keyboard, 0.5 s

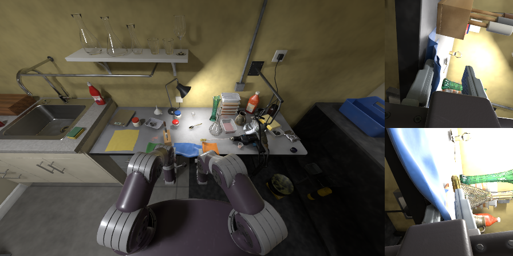R 70 849 518, -1 18 98, -1 -98 18, 20. L -129 838 513, 0 17 99, 0 -99 17, 44. Base. Head 0 48. Camera 1684, 1 74 67, 100 -1 0

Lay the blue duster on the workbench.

R> a3 r10 q3 l14 z2
